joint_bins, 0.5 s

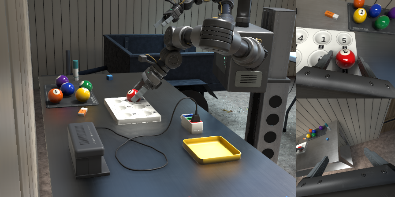R joints 26 123 2 140 -34 13 -33, 413 -352 232, 71 34 -61, 30 -94 -17, 110. L joints 122 55 -117 132 -70 -28 -12, 543 353 37, 67 6 -74, 9 -100 0, 76. Torso joints 557. Base. Camera 530 1714 470, -3 -95 -31, -100 2 3

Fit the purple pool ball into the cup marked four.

127 127 128 128 128 127 127 255 144 114 132 116 129 148 125 176 129 128 128 128
